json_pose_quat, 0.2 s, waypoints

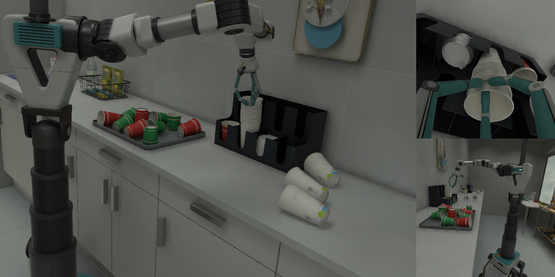R 357 -691 1128, 24 -18 -95, 79 61 9, 11, tips 0 -11 198, 11 6 198, -10 6 199. Base. Camera -1255 -539 1486, 95 0 -31, 3 -100 8
{"arm": {"position": [0.357, -0.691, 1.128], "rotation": [0.150, 0.442, 0.884, -0.025], "gripper": 0.011, "thumb": [0.000, -0.011, 0.198], "index": [0.011, 0.006, 0.198], "middle": [-0.010, 0.006, 0.199]}, "base": [0.000, 0.000, 0.000]}

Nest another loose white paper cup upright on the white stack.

{"arm": {"position": [0.354, -0.690, 1.127], "gripper": 0.028, "thumb": [0.000, -0.020, 0.199], "index": [0.023, 0.012, 0.199], "middle": [-0.017, 0.010, 0.199]}, "base": [0.000, -0.001, 0.000]}
